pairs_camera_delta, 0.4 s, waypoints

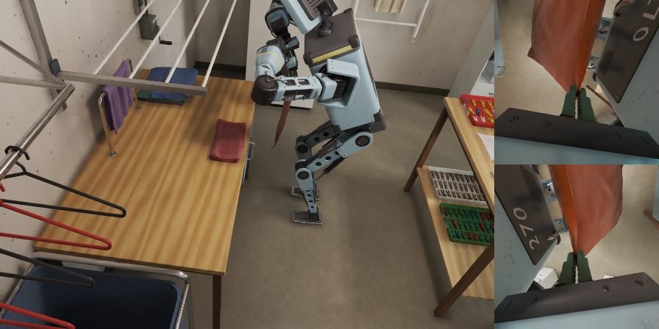R 250 -544 2048, 44 69 57, -89 25 39, 6. L 221 -393 1887, 44 69 58, 89 -25 -38, 6. Base. Camera 1994, 6 -72 -69

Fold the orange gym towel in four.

R: position x=-40 y=+12 z=+17 rotation rx=+0.6 ry=-4.1 rz=+4.4 grip=+1 | L: position x=-41 y=+12 z=+17 rotation rx=+0.7 ry=-4.0 rz=+4.2 grip=+1
